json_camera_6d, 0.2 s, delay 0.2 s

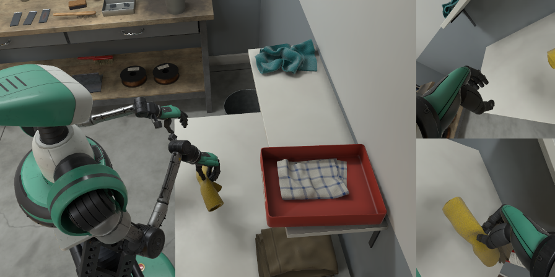R 1 142 1551, 8 80 59, 85 -36 38, 8, tips 18 27 125, 19 51 126, 4 49 126, -12 47 122, -28 49 109. L -128 -44 1727, 18 61 77, -85 50 -19, 43, tips 15 -18 124, 21 -76 125, 4 -76 125, -12 -76 121, -27 -78 110. Base. Camera 2241, -6 -67 -74
{"right": {"position": [0.001, 0.142, 1.551], "rotation": [-0.515, -0.469, 0.717, 0.853, -0.363, 0.375], "gripper": 0.008, "thumb": [0.018, 0.027, 0.125], "index": [0.019, 0.051, 0.126], "middle": [0.004, 0.049, 0.126], "ring": [-0.012, 0.047, 0.122], "little": [-0.028, 0.049, 0.109]}, "left": {"position": [-0.128, -0.044, 1.727], "rotation": [0.501, 0.620, -0.604, -0.847, 0.495, -0.194], "gripper": 0.043, "thumb": [0.015, -0.018, 0.124], "index": [0.021, -0.076, 0.125], "middle": [0.004, -0.076, 0.125], "ring": [-0.012, -0.076, 0.121], "little": [-0.027, -0.078, 0.110]}, "base": [0.000, 0.000, 0.000]}

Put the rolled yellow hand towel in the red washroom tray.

{"right": {"position": [0.018, 0.123, 1.515], "rotation": [-0.555, -0.451, 0.699, 0.821, -0.432, 0.373], "gripper": 0.000, "thumb": [0.017, 0.053, 0.117], "index": [0.019, 0.036, 0.120], "middle": [0.005, 0.042, 0.122], "ring": [-0.012, 0.046, 0.122], "little": [-0.028, 0.049, 0.109]}, "left": {"position": [-0.128, -0.044, 1.727], "rotation": [0.501, 0.620, -0.604, -0.847, 0.495, -0.194], "gripper": 0.043, "thumb": [0.015, -0.018, 0.124], "index": [0.021, -0.076, 0.125], "middle": [0.004, -0.076, 0.125], "ring": [-0.012, -0.076, 0.121], "little": [-0.028, -0.077, 0.109]}, "base": [0.000, 0.000, 0.000]}
